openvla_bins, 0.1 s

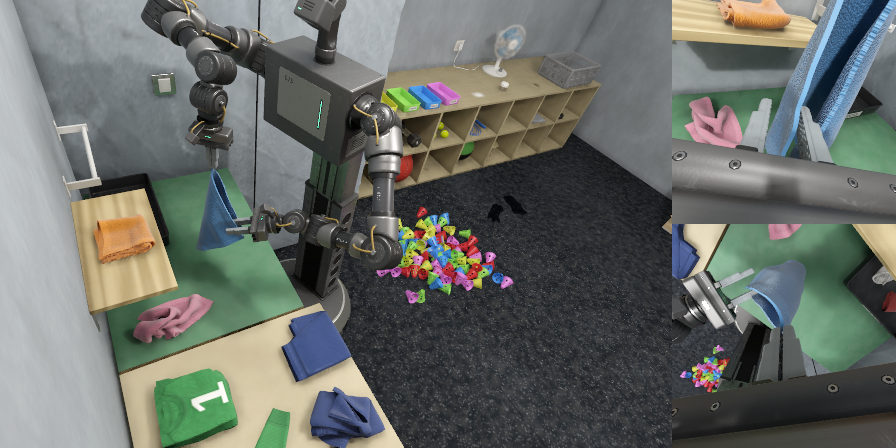R -360 -177 1244, -15 71 69, -98 -21 0, 1. L -336 10 1362, -99 9 7, -2 -70 71, 28. Base. Camera 2058, 15 -71 -69

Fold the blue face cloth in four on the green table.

128 128 128 128 128 128 0 129 132 131 129 125 125 65 128 128 128
